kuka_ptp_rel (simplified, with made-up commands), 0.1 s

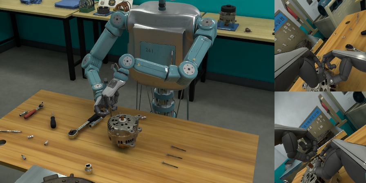R joints 28 33 -45 95 133 5 -8, 562 -68 159, 30 95 -7, 95 -30 0, 10, tips 18 30 107, 17 65 108, 7 44 74. L joints 70 -2 -63 79 26 -85 48, 560 -78 183, 0 0 -100, -96 28 0, 0, tips 18 -35 107, 19 -53 108, 6 -45 62. Torso joints 288. Base. Camera 1671 512 958, -81 -33 -48, -38 93 -1

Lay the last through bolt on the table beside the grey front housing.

R: GRIP(3.6)
R: SET_thumb({thumb_x 0.0, thumb_y 2.0, thumb_z 0.0})
R: SET_index({index_x 1.0, index_y -2.0, index_z 0.0})
